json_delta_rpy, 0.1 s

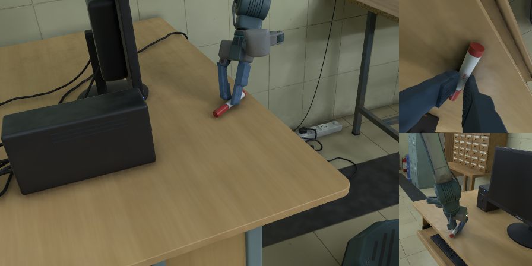R 571 175 770, 4 49 -87, -99 11 2, 12. Camera 168 1104 1312, 41 -74 -53, -89 -44 -7

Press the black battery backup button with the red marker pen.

{"arm": {"position": {"x": -0.3, "y": 2.5, "z": 8.0}, "rotation": {"roll": 0.2, "pitch": -0.1, "yaw": -0.5}, "grip": 0.00}}
